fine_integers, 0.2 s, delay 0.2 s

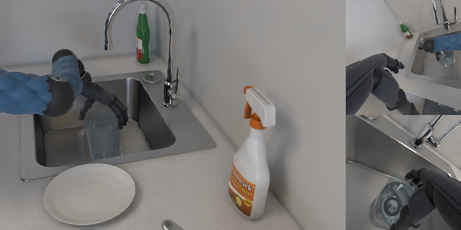R 612 -295 137, -3 5 -100, 43 -90 -5, 96, tips 17 -19 119, 30 117 117, 6 115 120, -18 107 121. L 360 -67 481, 0 0 -100, -100 0 0, 96, tips 17 13 122, 29 -106 123, 6 -107 125, -18 -107 121. Camera -241 -935 772, 78 36 -51, 44 -90 3
61165,-29536,13742,-30129,-6890,242,9600,1723,-1876,11866,3028,11683,11675,560,11492,12049,-1795,10650,12064,35992,-6677,48054,22222,-22197,-58,9600,1689,1263,12196,2906,-10599,12348,560,-10692,12458,-1799,-10698,12101

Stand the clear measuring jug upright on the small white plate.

61159,-29504,13777,-30135,-6883,241,9600,1717,1374,12468,2929,10089,12272,560,10415,12338,-1805,11057,11965,35981,-6634,48063,22219,-22197,-69,9600,1689,1263,12196,2906,-10599,12348,560,-10692,12458,-1799,-10698,12101
